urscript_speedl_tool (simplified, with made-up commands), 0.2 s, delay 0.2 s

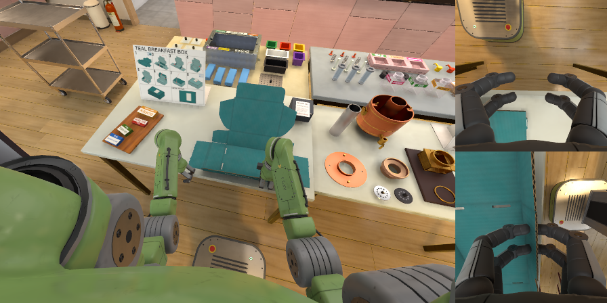R 168 730 305, 0 100 -1, -21 -1 -98, 0, tips 19 -8 131, 18 8 131, -18 9 131, -18 -8 130. L -222 757 331, -3 99 -14, -98 0 22, 47, tips 18 31 131, 18 -31 131, -18 -31 130, -18 31 130. Base. Camera 1555, 0 85 53, 100 0 0

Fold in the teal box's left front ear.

right: speedl(in_tool([0.000, 0.002, -0.001, 0.00, 0.00, 0.00]), a=5)
right: rq_move(255)
right: set_thumb([0.000, 0.000, 0.000])
right: set_index([0.000, 0.001, 0.005])
right: set_middle([0.000, 0.004, 0.005])
right: set_ring([0.000, 0.000, 0.000])
left: speedl(in_tool([0.000, 0.000, 0.000, 0.00, 0.00, 0.00]), a=5)
left: rq_move(161)
left: set_thumb([0.000, 0.000, 0.000])
left: set_index([0.000, 0.000, 0.000])
left: set_middle([0.000, 0.000, 0.000])
left: set_ring([0.000, 0.000, 0.000])
set_base([0.000, 0.000, 0.00])
